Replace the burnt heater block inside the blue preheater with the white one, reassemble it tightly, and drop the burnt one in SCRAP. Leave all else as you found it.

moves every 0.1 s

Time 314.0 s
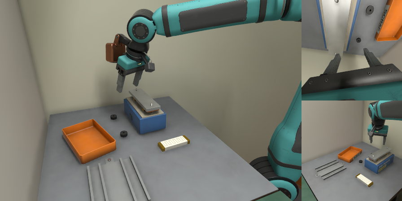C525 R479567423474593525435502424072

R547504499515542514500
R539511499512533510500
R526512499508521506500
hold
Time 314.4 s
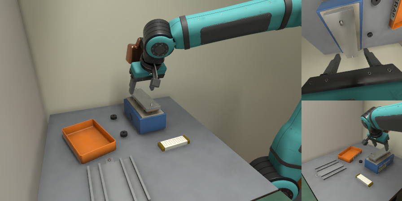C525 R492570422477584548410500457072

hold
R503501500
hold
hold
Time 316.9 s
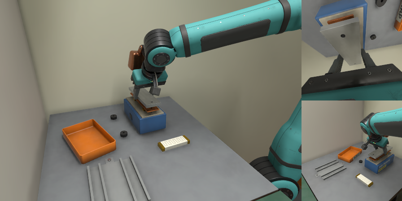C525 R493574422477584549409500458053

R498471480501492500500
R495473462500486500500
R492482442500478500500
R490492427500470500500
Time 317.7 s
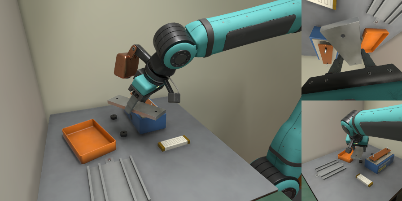C525 R487570384453584529448501414053

R490524411499452500500
R491526412499452500500
R492529414498453500500
R493532416498456500500
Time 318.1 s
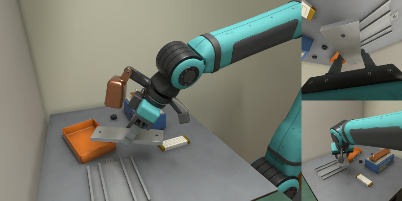C525 R484579357446584503497501400053

R494536421499461500500
R495539429499467501500
R497538445499475501500
R499535462499483500500
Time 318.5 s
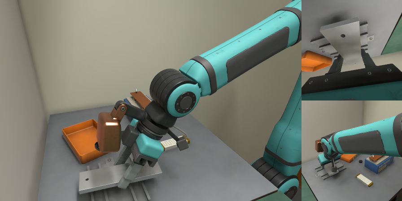C525 R482591336448584484531501405053

R500528480
R501522491
R501513497
hold
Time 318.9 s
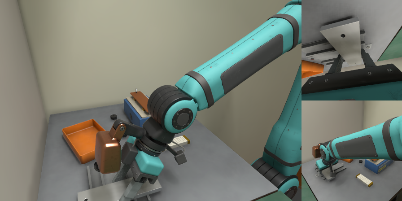C525 R481598332449584481536500407053

hold
R501501501
hold
hold
R501498500
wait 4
R501499501500500500514
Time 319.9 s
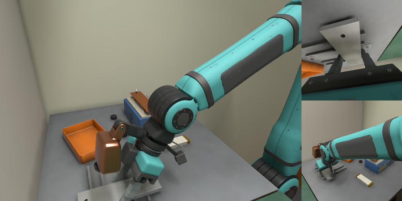C525 R481598332449584480536500407053

hold
hold
hold
R501497500
R500488501
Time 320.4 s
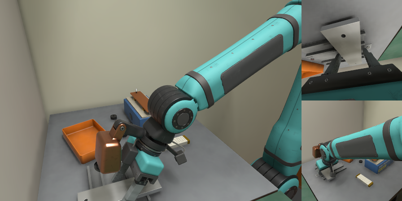C525 R482598332449584480536500407067

R501477505500502500500
R502463518500509501500
R504454535500516500500
R505451554500525500500
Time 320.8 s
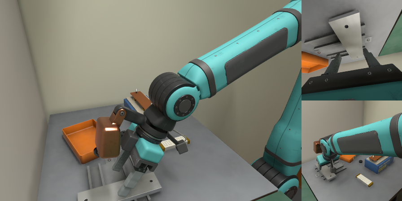C525 R482589336448584484529500404067

R507453568500532500500
R508460579500539500500
R509465584501543501500
R510469587501546501500
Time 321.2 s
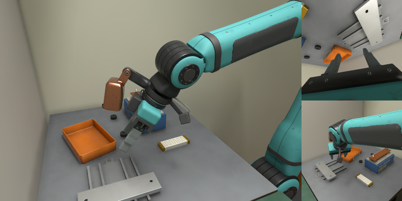C525 R484577355446584500499499400067

R511473589501548500500
R513477590501549500500
R514481591501548500500
R514486591502546500500
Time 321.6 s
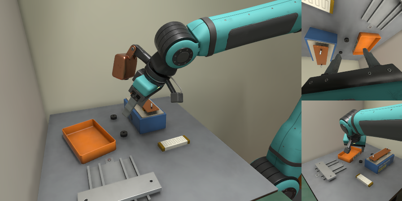C525 R487568386454584529445499417067

R514492590502543500500
R514500585502538500500
R513509576501532500500
R510517558501523500500
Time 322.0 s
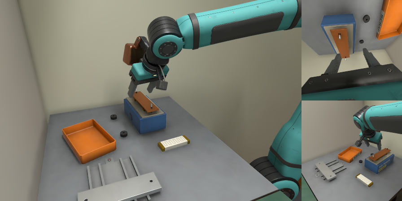C525 R491567410469584544418499443067

R507521538501516499500
R504517520
hold
hold
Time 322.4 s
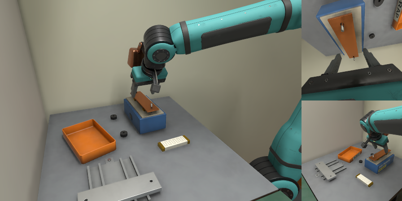C525 R493573422477584549409500458067

hold
R501500500
hold
hold
R501501500500500500494
